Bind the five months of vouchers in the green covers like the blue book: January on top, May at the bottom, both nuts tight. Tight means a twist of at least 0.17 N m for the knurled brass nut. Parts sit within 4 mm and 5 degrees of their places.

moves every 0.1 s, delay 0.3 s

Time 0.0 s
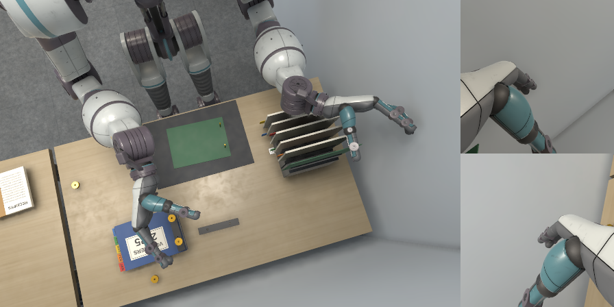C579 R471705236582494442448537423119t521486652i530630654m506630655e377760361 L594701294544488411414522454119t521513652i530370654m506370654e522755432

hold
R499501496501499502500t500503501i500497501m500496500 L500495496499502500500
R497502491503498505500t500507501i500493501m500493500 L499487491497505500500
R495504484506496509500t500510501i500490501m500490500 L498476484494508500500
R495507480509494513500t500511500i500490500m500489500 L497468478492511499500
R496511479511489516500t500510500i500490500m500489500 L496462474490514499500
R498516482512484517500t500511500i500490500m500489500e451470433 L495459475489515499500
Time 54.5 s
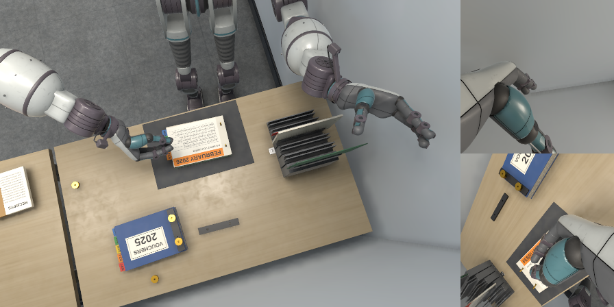C579 R453752303595525518488585448008t521544653i530573655m506573654e316677369 L584668292493444417400498510119t521514652i530370654m506370654e552759432

R526482501487495486500
R529486501486495487500
R534491502485496488500
R538497502485497489500
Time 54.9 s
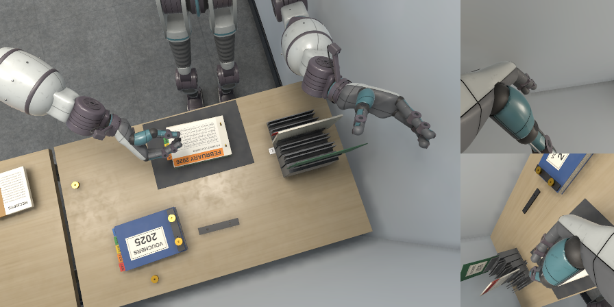C579 R460743304597511522506576435009t521543653i530573655m506573654e316678369 L584668292493444417400498510119t521514652i530370654m506370654e552759432

R543505503484498490500
R547511503483498491500
R550518504483499493500
R551522503483501495500
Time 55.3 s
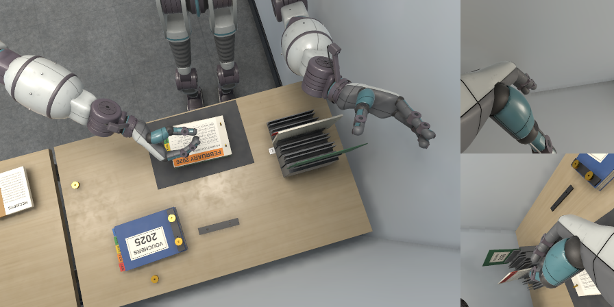C579 R475740304596501527521559422009t521543653i530573655m506573654e322691368 L584668292493444417400498510119t521514652i530370654m506370654e552759432

R551524503483501495500
R550525503484501495500
R549526505484501496500e563563537
R548523504484502496500e565553534
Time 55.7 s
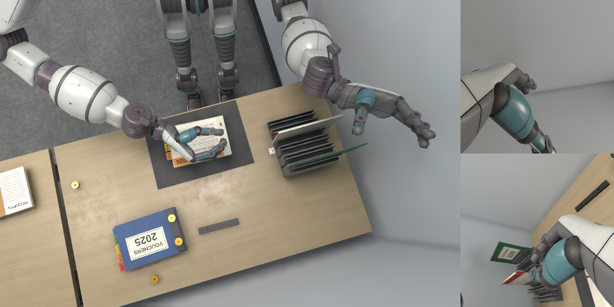C579 R498749306596499529527533410009t521543653i530573655m506573654e344724374 L584668292493444417400498510119t521514652i530370654m506370654e552759432

R544521503485502497500e566546536
R539521503488501497500e564538536
R530515502490501498500
R520510501493501499500
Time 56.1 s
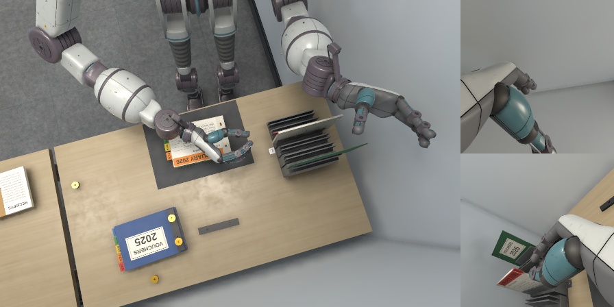C579 R515757307596500528528513405010t521543653i530573655m506573654e364743385 L584668292493444417400498510119t521514652i530370654m506370654e552759432

R509506500
R503502500499500500500
hold
hold
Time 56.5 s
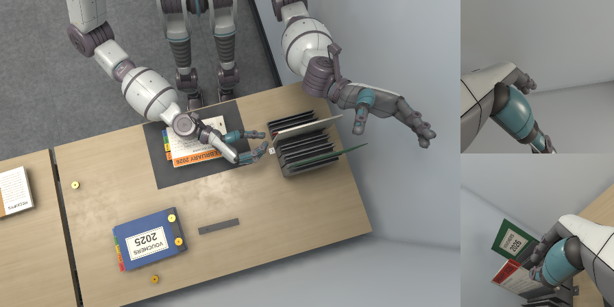C579 R526763308596501527527500404010t521543653i530573655m506573654e385755397 L585668292493444417400498510119t521514652i530370654m506370654e552759432

R509500503
R518500505
R521500506
R518500505
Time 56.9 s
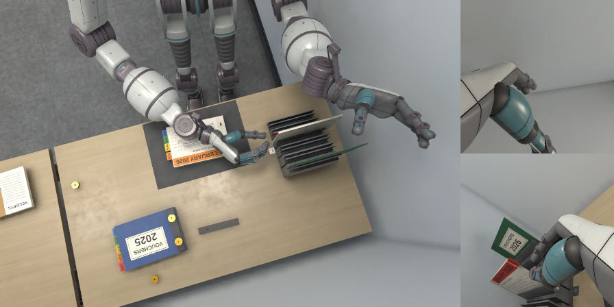C579 R527764308596501527527500404010t521543653i530573655m506573654e387756397 L584668292493444417400498510119t521514652i530370654m506370654e552759432

R514500504
R512500504
R508500503
hold
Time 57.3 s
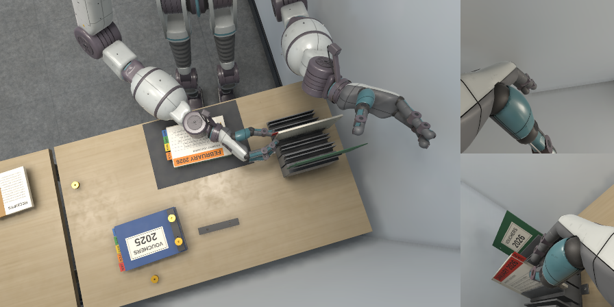C579 R535764310596501527527500404010t521543653i530573655m506573654e391757396 L585668292493444417400498510119t521514652i530370654m506370654e552759432

hold
Rt500502500i500498500m500499500
Rt500505500i500494500m500496500
Rt500505500
Rt500505500i500494500m500495500
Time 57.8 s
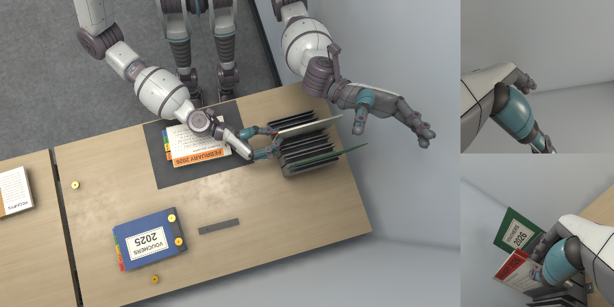C579 R537764311596501527527500404010t521543653i530573655m506573654e393757396 L585668292493444417400498510119t521514652i530370654m506370654e552759432

Rt500501499i500498499m499500500
Rt501511496i500492497m500498498
Rt502521492i500487494m500495497
Rt503527489i499483492m501492496
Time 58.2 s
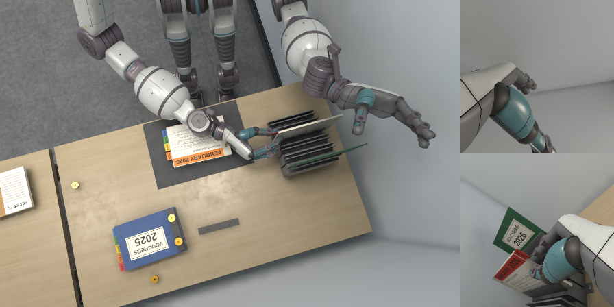C579 R537764311596501527527500404003t521545654i530569656m506569655e393757396 L584668292493444417400498510119t521514652i530370654m506370654e552759432

Ri499483493
Rt503525490
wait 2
R492499497
R483498494
R475495492
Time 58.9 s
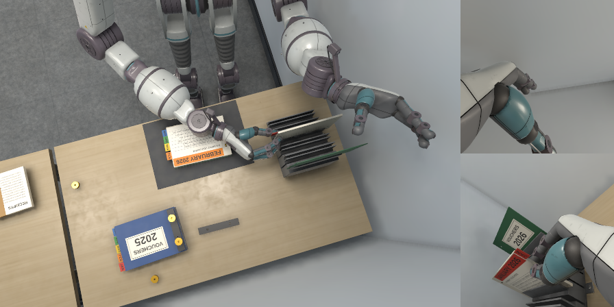C579 R537764311596501527527500404000t521547653i530568655m506569654e393757396 L584668292493444417400498510119t521514652i530370654m506370654e552759432

R471492492e479494500
R465487490e473491497
R461483488e469489497
R456478487e466487497
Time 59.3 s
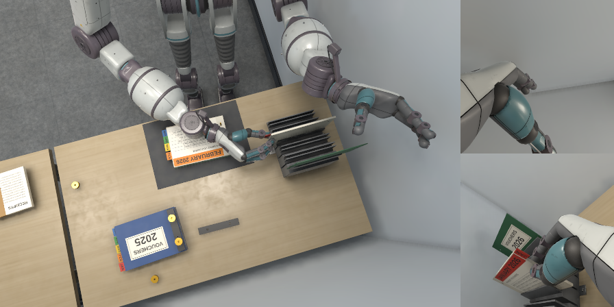C579 R530762309596501527527500404000t521547653i530568655m506568654e389756396 L585668292493444417400498510119t521514652i530370654m506370654e552759432

R453477487500499499500e465485499
R451477486e466484500
R452477486501500499500e467483501
R452484488505500500500e461478498
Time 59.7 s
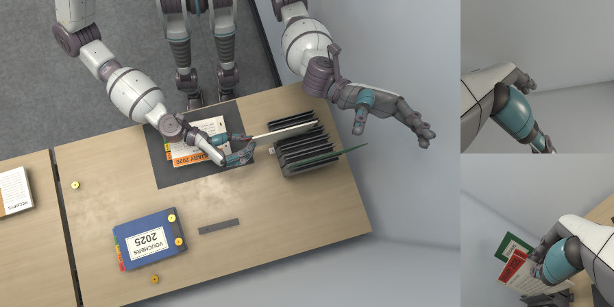C579 R511754303596501527527500404000t521547653i530568655m506568653e372750394 L585668292493444417400498510119t521514652i530370654m506370654e552759432

R453489491510500502500e456472494
R459497494515500503500e455467490
R468505498518500504500e458464486
R475510501519500504500e463463483
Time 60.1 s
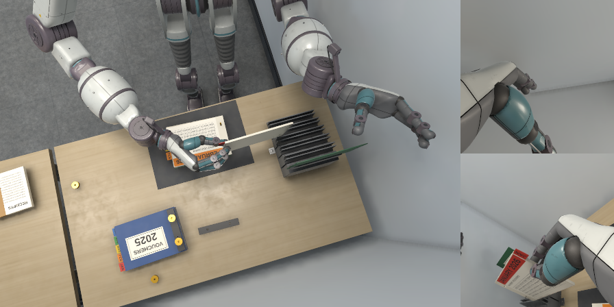C579 R491746298596501527527507404000t521547653i530568655m506568653e355740393 L585668292493444417400498510119t521514652i530370654m506370654e552759432

R479512502519501505500
R480513503519501505500
R480513503518501505500
R480512503518500505500
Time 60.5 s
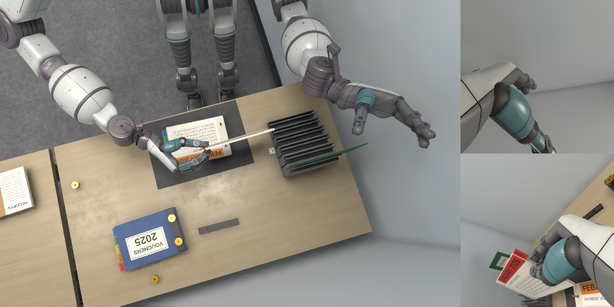C579 R479750298597500526525533409000t521547653i530568655m506568653e339724386 L584668292493444417400498510119t521514652i530370654m506370654e552759432

R480512503518500505500
R480512502519500505500
R480513503519501505500m500494498
R480512502518501505500
